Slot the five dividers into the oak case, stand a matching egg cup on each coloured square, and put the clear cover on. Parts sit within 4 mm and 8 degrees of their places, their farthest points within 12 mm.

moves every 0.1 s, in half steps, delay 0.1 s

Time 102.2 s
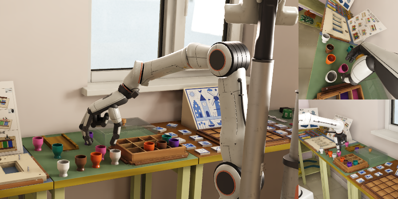C512 R461625656497600500400497501063t521525677i534609678m509608678r486557594l470556584e560535585

hold
R503498500
hold
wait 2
R501510499t500505500i500494500m500495500
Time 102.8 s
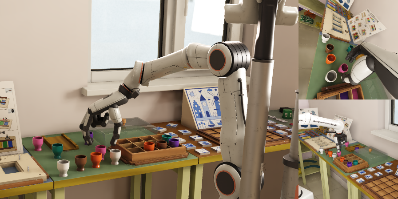C512 R461625657497600500400497501063t521525677i534609678m509608678r486557594l470556584e560535585

R501522499
R501526499499500501500t500505500i500494500m500495500
R503522500t500504500i500494500m500495500
R501514501t500504500i500494500m500495500
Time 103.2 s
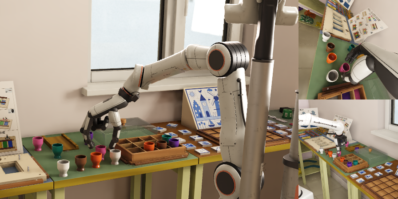C512 R461628656497600500400497501052t522529677i534603678m509603678r486557594l470556584e560536586

R500508500t500504500i500494500m500494500
Rt500504500i500494500m500494500
R501500499t500504500i500494500m500494500
Rt500504500i500493500m500494500
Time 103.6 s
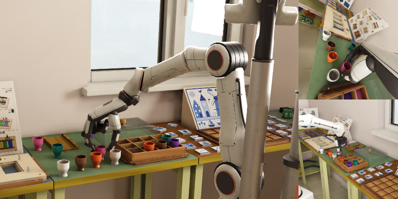C512 R461631657496600499400496501040t522534677i534595678m509596678r486557594l470556584e559536587

Rt500505500i500493500m500494500
Rt499500500i500497500m500494500
R503496500t500504499i499497499m500499499
R506478500500502500500t501509498i499496498m500498498r500500497l500500498
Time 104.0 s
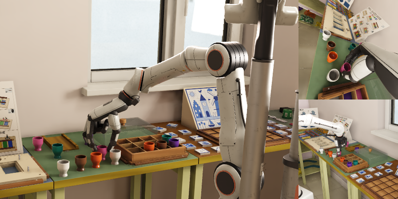C512 R461631657496600500400496501032t521536677i534589679m509590679r486557594l470556584e559536587

R510456505500504500500t501515497i499495498m499496498r500500496l501500496
R528446515500506500500i499494498m499495498r500500496l501501496
R550448528500508500500t501514497i499493498m500494498r500500496l501501496
R572458540500512500500r500500496l501501497
